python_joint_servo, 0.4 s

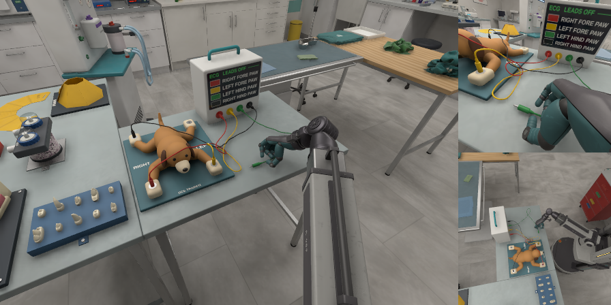R joints 13 100 51 42 -85 -26, 607 26 873, -23 44 -87, 91 42 -3, 7, tips 18 29 104, 18 67 105, 6 36 86, -9 31 78, -18 32 70. Torso joints 451. Base. Camera 37 168 1438, 74 -2 -67, -3 -100 0
arm.servo_j([0.233, 1.743, 0.051, 0.737, -1.484, -0.445])
arm.gripper.move(0.007)
arm.move_thumb(0.018, 0.029, 0.104)
arm.move_index(0.018, 0.067, 0.105)
arm.move_middle(0.006, 0.036, 0.086)
arm.move_ring(-0.009, 0.031, 0.078)
arm.move_little(-0.018, 0.032, 0.070)
torso.move(0.451)
base.move(0.000, 0.000, 0.000)

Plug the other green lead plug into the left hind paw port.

arm.servo_j([0.191, 1.722, 0.048, 0.726, -1.447, -0.423])
arm.gripper.move(0.008)
arm.move_index(0.018, 0.066, 0.105)
arm.move_middle(0.006, 0.037, 0.087)
arm.move_ring(-0.009, 0.032, 0.077)
arm.move_little(-0.018, 0.032, 0.071)
